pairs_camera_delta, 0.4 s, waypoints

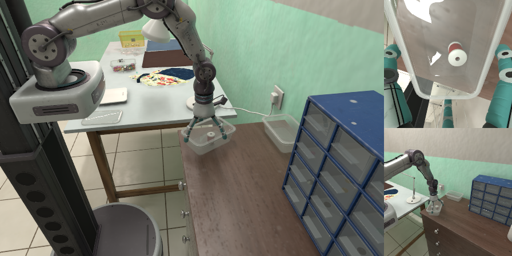R 41 15 843, 2 83 56, 9 56 -82, 119, tips 0 -75 119, 66 38 119, -64 37 120. Camera 543, -2 -83 -56

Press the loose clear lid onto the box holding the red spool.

position x=-1 y=+6 z=+4 rotation rx=-0.1 ry=+0.0 rz=+0.0 thumb thumb_x=+1 thumb_y=+18 thumb_z=+6 index index_x=-21 index_y=-18 index_z=+7 middle middle_x=+20 middle_y=-13 middle_z=+6
